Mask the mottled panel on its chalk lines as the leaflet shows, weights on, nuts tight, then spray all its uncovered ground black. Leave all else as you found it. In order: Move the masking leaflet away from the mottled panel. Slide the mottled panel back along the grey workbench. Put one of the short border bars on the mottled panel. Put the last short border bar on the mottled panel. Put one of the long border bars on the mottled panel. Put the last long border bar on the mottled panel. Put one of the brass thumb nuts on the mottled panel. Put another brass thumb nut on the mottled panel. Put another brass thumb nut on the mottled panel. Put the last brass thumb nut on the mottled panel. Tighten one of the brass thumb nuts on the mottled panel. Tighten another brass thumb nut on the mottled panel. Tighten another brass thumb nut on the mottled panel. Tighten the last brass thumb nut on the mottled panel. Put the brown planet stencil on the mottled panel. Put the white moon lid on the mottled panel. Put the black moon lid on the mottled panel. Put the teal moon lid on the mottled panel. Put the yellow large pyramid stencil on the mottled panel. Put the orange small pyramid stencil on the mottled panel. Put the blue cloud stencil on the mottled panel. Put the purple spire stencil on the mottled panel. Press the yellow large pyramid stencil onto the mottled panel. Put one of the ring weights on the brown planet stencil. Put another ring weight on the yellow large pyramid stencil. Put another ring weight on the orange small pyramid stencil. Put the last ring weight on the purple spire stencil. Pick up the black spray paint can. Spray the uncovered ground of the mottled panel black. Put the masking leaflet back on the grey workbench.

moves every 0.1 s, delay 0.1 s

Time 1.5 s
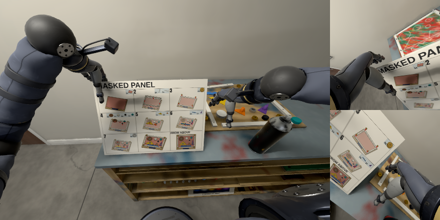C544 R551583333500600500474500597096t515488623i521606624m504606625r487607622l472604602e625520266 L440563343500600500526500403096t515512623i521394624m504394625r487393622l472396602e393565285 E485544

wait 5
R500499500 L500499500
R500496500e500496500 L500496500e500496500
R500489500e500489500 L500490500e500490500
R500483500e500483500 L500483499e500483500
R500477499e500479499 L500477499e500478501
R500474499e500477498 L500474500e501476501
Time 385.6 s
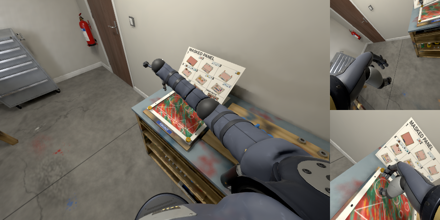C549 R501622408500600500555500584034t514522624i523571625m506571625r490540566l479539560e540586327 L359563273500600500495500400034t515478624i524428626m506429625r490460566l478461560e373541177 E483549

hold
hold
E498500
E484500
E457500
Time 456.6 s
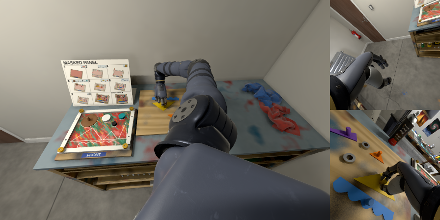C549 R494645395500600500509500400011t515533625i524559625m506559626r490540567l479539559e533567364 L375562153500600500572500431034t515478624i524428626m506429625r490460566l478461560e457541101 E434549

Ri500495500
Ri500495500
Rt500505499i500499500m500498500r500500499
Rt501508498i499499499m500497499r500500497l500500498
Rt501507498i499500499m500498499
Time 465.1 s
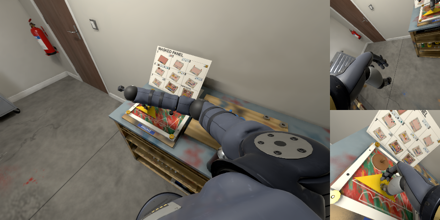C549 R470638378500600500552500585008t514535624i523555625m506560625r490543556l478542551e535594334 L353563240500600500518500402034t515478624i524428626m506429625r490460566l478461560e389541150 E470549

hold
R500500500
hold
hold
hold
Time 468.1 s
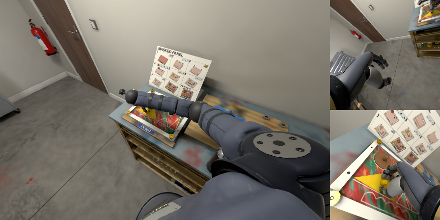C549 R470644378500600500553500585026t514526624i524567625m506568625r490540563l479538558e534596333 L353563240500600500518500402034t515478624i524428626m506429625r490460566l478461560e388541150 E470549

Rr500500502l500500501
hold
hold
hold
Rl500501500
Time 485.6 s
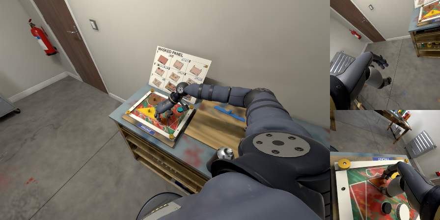C549 R495644360500600500403500476027t515526625i524567626m506568626r490541566l478540559e585577331 L353563240500600500518500402034t515478624i524428626m506429625r490460566l478461560e388541150 E470549

hold
hold
hold
hold
hold
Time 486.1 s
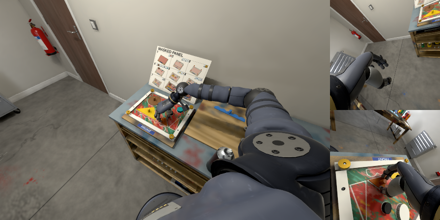C549 R495644360500600500403500476027t515526625i524567626m506568626r490541566l478540559e585577331 L353563240500600500518500402034t515478624i524428626m506429625r490460566l478461560e388541150 E470549

hold
hold
hold
hold
hold
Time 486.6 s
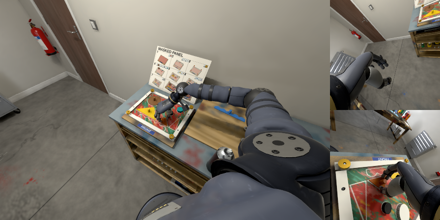C549 R495644360500600500403500476027t515526625i524567626m506568626r490541566l478540559e585577331 L353563240500600500518500402034t515478624i524428626m506429625r490460566l478461560e388541150 E470549

hold
hold
hold
hold
R500487500
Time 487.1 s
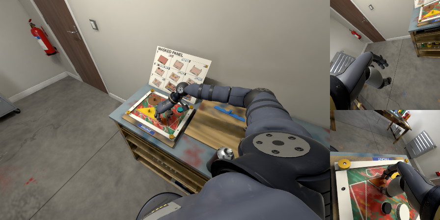C549 R495644360500600500403500476027t515526625i524567626m506568626r490541566l478540559e585577331 L353563240500600500518500402034t515478624i524428626m506429625r490460566l478461560e388541150 E470549

R503474500t500499500i500501500m500501500
R515465503
R530463505500501500500i500501500
R547474507
R559489509499502500500
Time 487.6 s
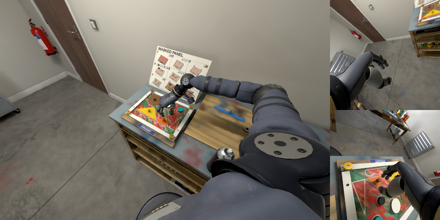C549 R502630361500600501403500477028t515525625i524568626m506569626r490541566l478540559e592571329 L353563240500600500518500402034t515478624i524428626m506429625r490460566l478461560e389541150 E470549

R564497510499502500500
R564500511499502500500
R564501511
R564500510500502500500
R564500510
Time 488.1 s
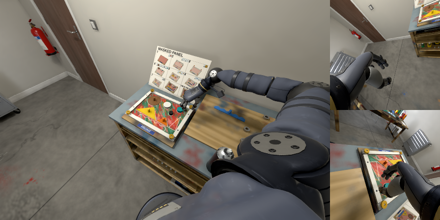C549 R536628366500600500402500480029t515525625i524568626m506569626r490541566l478540559e607560316 L353563240500600500518500402034t515478624i524428626m506429625r490460566l478461560e388541150 E470549

R564500510500502499500
R564500510
R564501510499502500500
R563501510500502500500
R563501510500502499500
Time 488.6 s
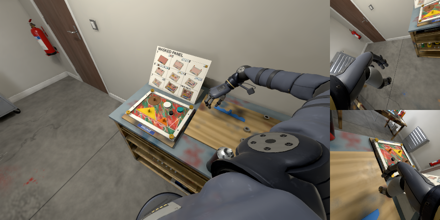C549 R571627372499600500401499483029t515525625i524568626m506569626r490541566l478540559e613552309 L353563240500600500518500402034t515478624i524428626m506429625r490460566l478461560e388541150 E470549

R561504510
R555509509500501499500
R538514506
R520517503499501499500
R507512501
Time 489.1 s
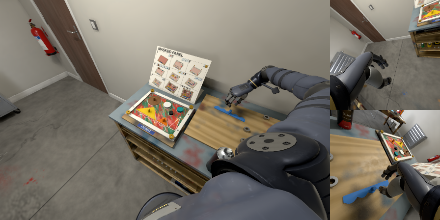C549 R601631377499600500401499486029t515525625i524568626m506569626r490541566l478540559e611557312 L353563240500600500518500402034t515478624i524428626m506429625r490460566l478461560e388541150 E470549

hold
hold
hold
hold
hold
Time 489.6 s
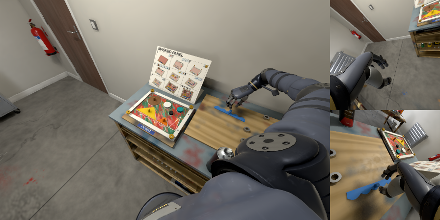C549 R603634377500600500401500487029t515525625i524568626m506569626r490541566l478540559e609559314 L353563240500600500518500402034t515478624i524428626m506429625r490460566l478461560e388541150 E470549

hold
R500509500
R500518500501500500500
R500522500
R500521500t500502500i500499500m500499500
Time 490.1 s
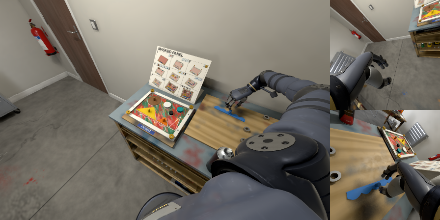C549 R603637378500600500401500487029t515525625i524568626m506569626r490541566l478540559e609561315 L353563240500600500518500402034t515478624i524428626m506429625r490460566l478461560e388541150 E470549

R500517500t500506499i500497499m500497499
R500513500t500502500i500498500m500498500
hold
R499502499
hold
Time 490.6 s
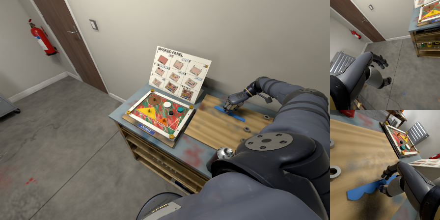C549 R603646377500600500401500487024t515528624i524566625m506567625r490541566l478540559e606566317 L353563240500600500518500402034t515478624i524428626m506429625r490460566l478461560e388541150 E470549

Rt500504500i500495500m500496500
Rt500505500m500495500
Rt500505500i500494500m500495500
Rt500505500i500494500m500495500
Rt500505500i500494500m500495500
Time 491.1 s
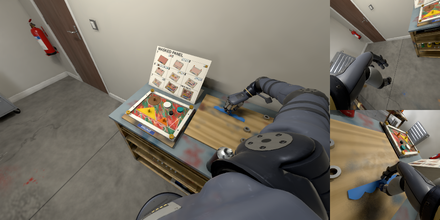C549 R603646377500600500401500487015t515532625i524561626m506562626r490541566l478540559e606566316 L353563240500600500518500402034t515478624i524428626m506429625r490460566l478461560e388541150 E470549

Rt500505500i500494500m500494500
Rt500502499i500497499m500499499
Rt500506498i499497499m500497498
Rt501511496i498497498m500496497r500500497l501500498
Rt501512496i498496498m500495497
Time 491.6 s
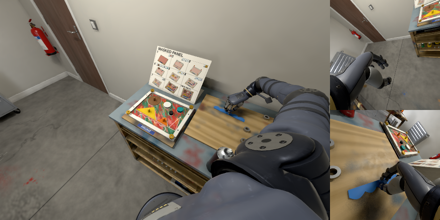C549 R603646377500600500401500487009t515534625i524556626m506559626r490541566l478540559e606566316 L353563240500600500518500402034t515478624i524428626m506429625r490460566l478461560e388541150 E470549

Ri499495498m500494498r500500497l501500497
Rt501510497r500500497
Rl500500498
Rr500500497l500500498
hold
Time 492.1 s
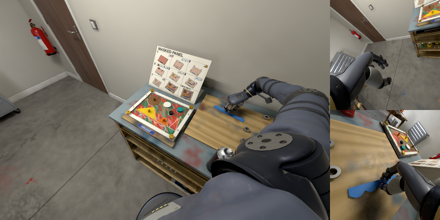C549 R603646377500600500401500487007t515535624i524557625m506559626r490540561l479540556e606566316 L353563240500600500518500402034t515478624i524428626m506429625r490460566l478461560e388541150 E470549

Rr500501497l500501498
hold
Rr500501498l500501498
hold
Rr499501498l500501498
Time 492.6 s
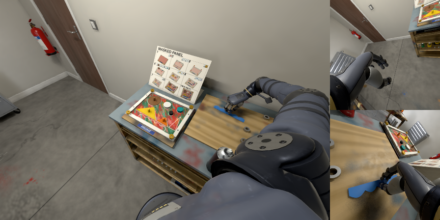C549 R603646377500600500401500487008t515535624i524557625m506559626r490541558l479541553e606566316 L353563240500600500518500402034t515478624i524428626m506429625r490460566l478461560e388541150 E470549

hold
hold
hold
hold
R500487500
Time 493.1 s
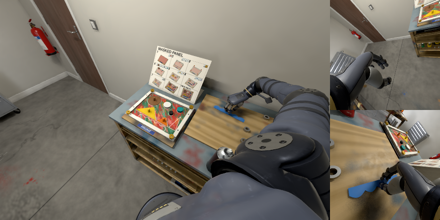C549 R603646377500600500401500487008t515535624i524557625m506559626r490542556l478542551e606566316 L353563240500600500518500402034t515478624i524428626m506429625r490460566l478461560e388541150 E470549

R499472500
R494459499
R483454497
R464463494500499500500
R446478492
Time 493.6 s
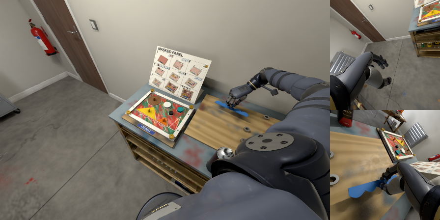C549 R599630377500600501401501487007t515535624i524557625m506559626r490542556l478542551e611556311 L353563240500600500518500402034t515478624i524428626m506429625r490460566l478461560e388541150 E470549

R437491491500499501500
R435497491500498501500
R435500491
R435500491499499501500
R434500490
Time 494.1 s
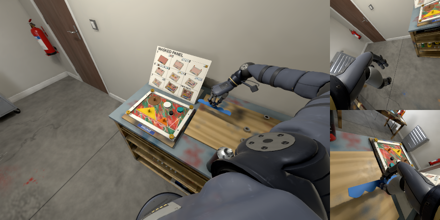C549 R567624372501600501401501484007t515535624i524557625m506559626r490542556l478542551e613551309 L353563240500600500518500402034t515478624i524428626m506429625r490460566l478461560e388541150 E470549

R435500490500499501500
R435500491
R435500491500499500500e481520521
R435499491500498500500e476522523
R435499491e472523524
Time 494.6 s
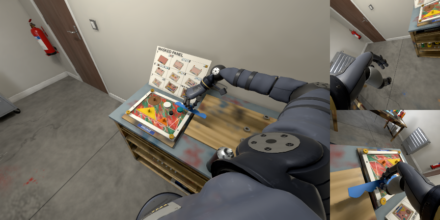C549 R531624366500600500402500482007t515535624i524557625m506559626r490542556l478542551e606561318 L353563240500600500518500402034t515478624i524428626m506429625r490460566l478461560e388541150 E470549

R435501489500499501500
R435500490
R436501490500499500500
R438505491500498500500
R445517492
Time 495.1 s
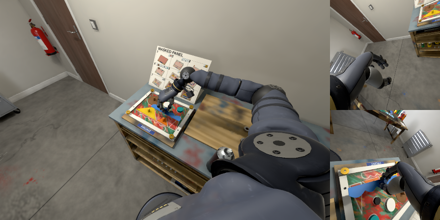C549 R495624361500600499402500480007t515535624i524557625m506559626r490542556l478542551e587574331 L353563240500600500518500402034t515478624i524428626m506429625r490460566l478461560e388541150 E470549

R457529493
R476531496
R493526499501500501500e493508499
R501515500
R502505500
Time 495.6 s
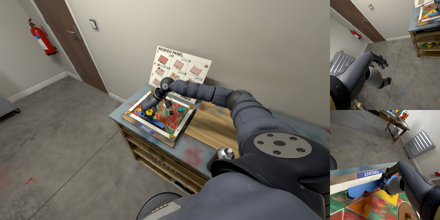C549 R476637358500600500402500478007t515535624i524557625m506559626r490542556l478542551e571583335 L353563240500600500518500402034t515478624i524428626m506429625r490460566l478461560e389541150 E470549

hold
Rt500510497m500493497r500501500
hold
hold
hold
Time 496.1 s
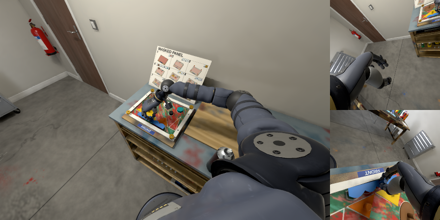C549 R476639358500600500402500478007t515535624i524556625m506559626r490543556l478542551e571583335 L353563240500600500518500402034t515478624i524428626m506429625r490460566l478461560e389541150 E470549

R502506501
R504512502500499500500
R503512502
R501509501
R500505500
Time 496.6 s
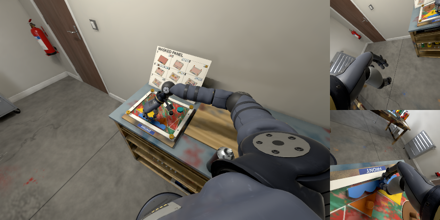C549 R477642359500600500403500477007t515535624i524556625m507559626r490543556l478542551e571585334 L353563240500600500518500402034t515478624i524428626m506429625r490460566l478461560e388541150 E470549

R500502500
hold
hold
hold
hold
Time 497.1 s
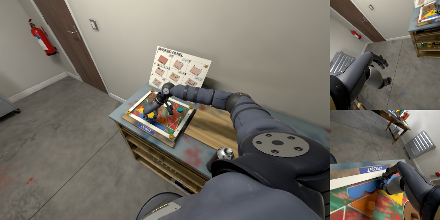C549 R477644359500600500403500477007t515535624i524556625m506559626r490543556l478542551e571585334 L353563240500600500518500402034t515478624i524428626m506429625r490460566l478461560e388541150 E470549

hold
Rt500507498i499497499m500496498
Rt500502500i500499500m500499500
Rt500499500i500501500m500501500
Rt500498500i500502500m500502500
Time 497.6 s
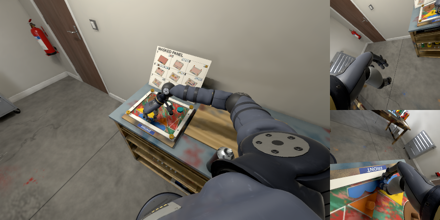C549 R477644359500600500403500477008t515534625i524557625m507559626r490543556l478542551e571585334 L353563240500600500518500402034t515478624i524428626m506429625r490460566l478461560e388541150 E470549

Rt500497500i500504500m500504500
Rt500495500i500507500m500505500r500500501l500500501
Rt500495500i500508500m500506500r500500503l501498503
Rr500499504l501498505
Rm500502500r500498507l500499503
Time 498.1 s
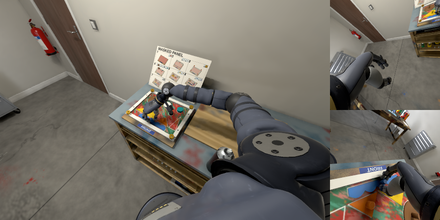C549 R477644359500600500403500477020t515529625i524564625m507565626r490543557l478541552e571585334 L353563240500600500518500402034t515478624i524428626m506429625r490460566l478461560e388541150 E470549

Rl500500502
Rr500500503l500500502
Rr500500502
Rr500500502l500500502
hold
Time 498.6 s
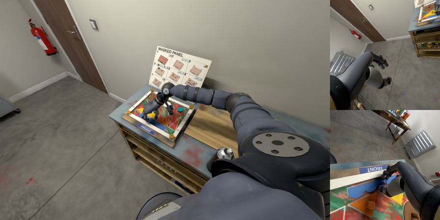C549 R477644359500600500403500477024t515527625i524567626m507567626r490541564l478540557e571585334 L353563240500600500518500402034t515478624i524428626m506429625r490460566l478461560e388541150 E470549

Rr500499501l501500502
hold
hold
Rl500499501
hold
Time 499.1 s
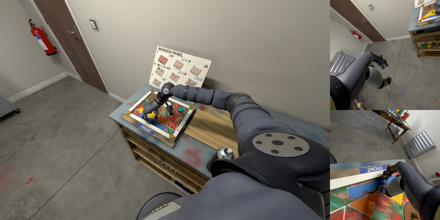C549 R477644359500600500403500477024t515527625i524567626m507567626r490540566l479540559e571585334 L353563240500600500518500402034t515478624i524428626m506429625r490460566l478461560e388541150 E470549

hold
hold
hold
R500488500
R500475500
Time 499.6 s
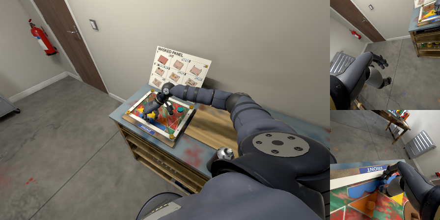C549 R477644359500600500403500477024t515527625i524567626m507567626r490540566l478539560e571585334 L353563240500600500518500402034t515478624i524428626m506429625r490460566l478461560e388541150 E470549

R500471500
R501476500
R500485500
hold
hold
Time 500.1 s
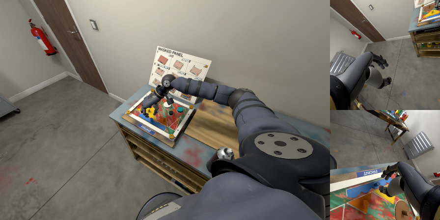C549 R477632359500600500403500477024t515527625i524567626m507567626r490540566l478539560e572581336 L353563240500600500518500402034t515478624i524428626m506429625r490460566l478461560e388541150 E470549

hold
hold
hold
hold
hold
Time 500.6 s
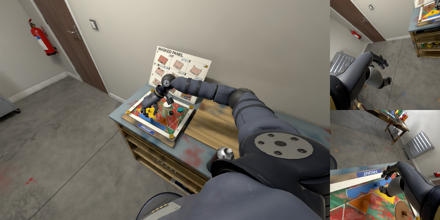C549 R477632359500600500403500477024t515527625i524567626m507567626r490540566l478539560e572581336 L353563240500600500518500402034t515478624i524428626m506429625r490460566l478461560e388541150 E470549

hold
hold
hold
R500509500
R500518500
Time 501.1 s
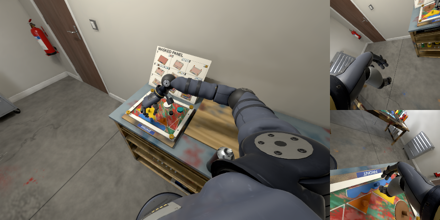C549 R477632359500600500403500477024t515527625i524567626m507567626r490540566l478539560e572581336 L353563240500600500518500402034t515478624i524428626m506429625r490460566l478461560e388541150 E470549

R501522500
R501521500
R500517500500500500500
R500512500
R500506500
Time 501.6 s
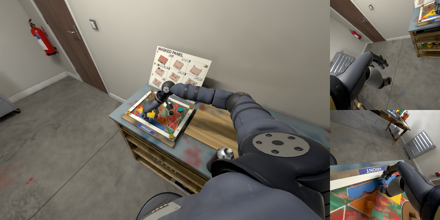C549 R477642359500600500403500477024t515527625i524567626m507567626r490540566l478539560e571585334 L353563240500600500518500402034t515478624i524428626m506429625r490460566l478461560e388541150 E470549

hold
hold
Rt500505500i500495500m500495500
Rt500506500i500494500m500494500
Ri499494500m500494500
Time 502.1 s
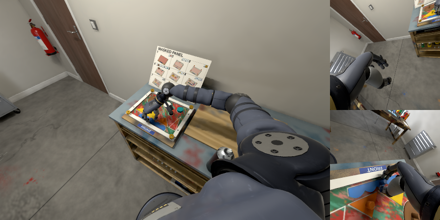C549 R477644359500600500403500477023t515528625i524566626m507566626r490540566l478539560e571586334 L353563240500600500518500402034t515478624i524428626m506429625r490460566l478461560e388541150 E470549

Rt500505500i499494500m500494500
Rt500505500i500494500m500494500
Rt500501500i500494500m500498499
Rt500503499i500498499m500497498
Rt500508498i499498499m499495498l501500499
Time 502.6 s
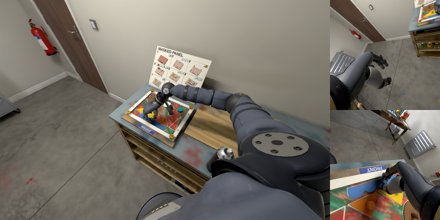C549 R477644359500600500403500477010t515533625i524557626m507559627r490540566l478539560e571586334 L353563240500600500518500402034t515478624i524428626m506429625r490460566l478461560e388541150 E470549

Rt501512496i499497498m499494498r500500497l501500497
Rt501510497i499497499
Rr500500497l501500497
Rr500500497l501500497
Rr500500497
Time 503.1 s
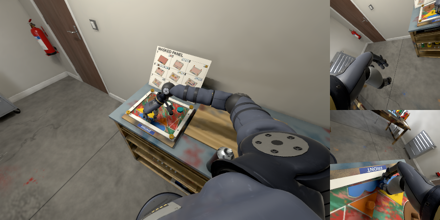C549 R477644359500600500403500477008t515535625i524557626m506559626r490540563l479539557e571586334 L353563240500600500518500402034t515478624i524428626m506429625r490460566l478461560e388541150 E470549

R500499500
R500498500t500508498r500501498l500501498
hold
hold
R500499500r499501499l500501499
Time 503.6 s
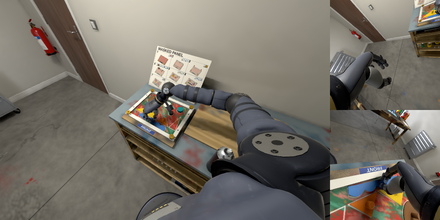C549 R477643359500600500403500477008t515534625i524557626m506559626r490540559l479540553e571586334 L353563240500600500518500402034t515478624i524428626m506429625r490460566l478461560e388541150 E470549

hold
hold
Rr500501499
hold
hold
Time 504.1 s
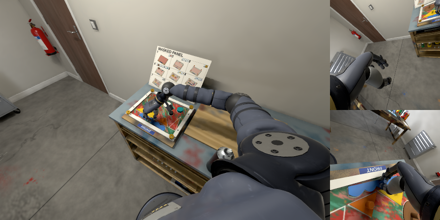C549 R477643359500600500403500477008t515534625i524557626m506559626r490541558l479541553e571586334 L353563240500600500518500402034t515478624i524428626m506429625r490460566l478461560e388541150 E470549

hold
hold
hold
hold
hold
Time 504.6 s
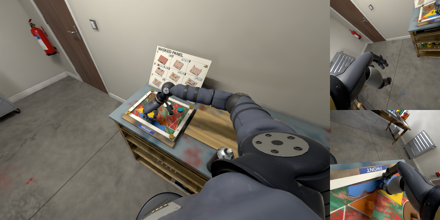C549 R477643359500600500403500477008t515534625i524557626m506559626r490541558l479541553e571586334 L353563240500600500518500402034t515478624i524428626m506429625r490460566l478461560e388541150 E470549

hold
hold
hold
hold
hold
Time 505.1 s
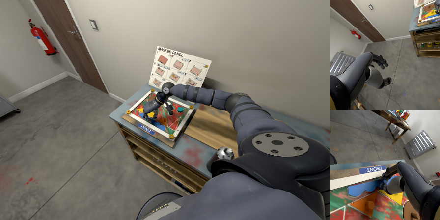C549 R477643359500600500403500477008t515534625i524557626m506559626r490541558l479541553e571586334 L353563240500600500518500402034t515478624i524428626m506429625r490460566l478461560e388541150 E470549

R499500499500499500500
R498500497500497500500
R498502497500497500500t499508497m500495498r500501499
R499503498500498500500
hold
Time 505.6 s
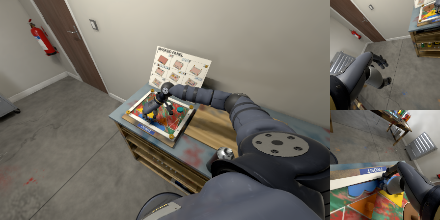C549 R476644358500600500403500474008t515534625i524557626m506559626r490542558l479541553e570586334 L353563240500600500518500402034t515478624i524428626m506429625r490460566l478461560e388541150 E470549

R501501500
hold
hold
hold
Rt499506499m500497499
